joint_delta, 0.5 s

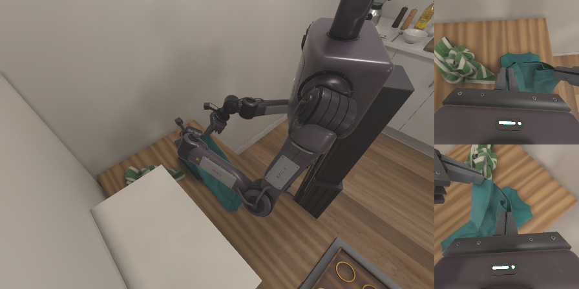R joints -7 -1 -33 109 24 -66 -16, 477 -5 993, 54 22 -82, 38 -93 0, 3. L joints 17 23 -21 95 -58 -46 45, 548 93 994, 43 -38 -81, -66 -75 0, 5. Torso joints 905. Base. Camera 193 654 1725, 22 -62 -75, -95 -30 -3

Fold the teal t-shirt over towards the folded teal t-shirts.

R520521458517545474505497 L498508521527453498537502 B500500500
